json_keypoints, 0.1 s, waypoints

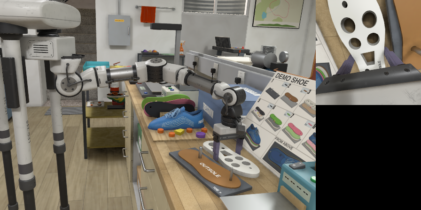R 865 -138 13, 0 0 -100, -92 -38 0, 84. Base. Camera 626 -1043 445, -2 96 -27, 100 4 4
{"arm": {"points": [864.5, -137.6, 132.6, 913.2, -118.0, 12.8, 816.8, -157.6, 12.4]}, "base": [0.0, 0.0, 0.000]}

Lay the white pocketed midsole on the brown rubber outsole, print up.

{"arm": {"points": [853.3, -148.9, 152.0, 899.0, -130.7, 32.4, 809.9, -167.2, 31.6]}, "base": [0.0, -0.1, 0.000]}
